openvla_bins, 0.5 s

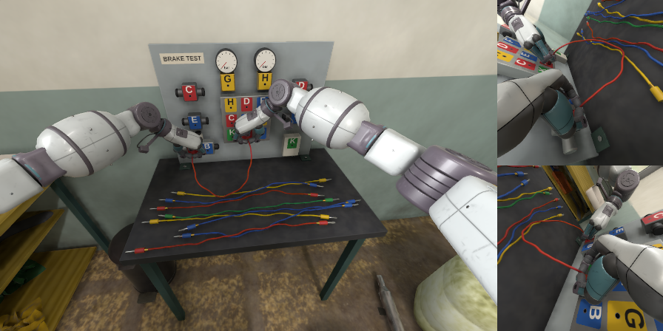R -6 -96 810, -4 47 88, -99 7 -9, 0, tips 27 46 132, 28 65 134, 9 54 83. L -227 -38 825, -5 47 88, -99 7 -9, 0, tips 26 -47 132, 28 -65 135, 9 -53 82. Base. Head -3 38. Camera 558, 0 -79 -61

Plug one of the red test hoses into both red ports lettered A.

130 134 117 130 127 128 0 126 108 137 124 151 138 128 128 133 130 133 116 128 128 129 0 125 149 137 124 106 137 128 127 133 129 128 128 128 128
